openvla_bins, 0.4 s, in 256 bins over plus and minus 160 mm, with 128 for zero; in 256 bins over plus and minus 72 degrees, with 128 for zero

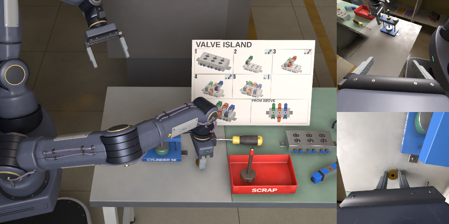R 105 161 1625, 0 74 68, -22 -66 72, 28. L -204 -187 1762, 35 94 -5, -91 33 -26, 110. Base. Camera 2037, 0 -73 -68

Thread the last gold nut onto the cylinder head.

128 119 119 128 122 121 0 128 128 128 128 128 128 255 128 128 128
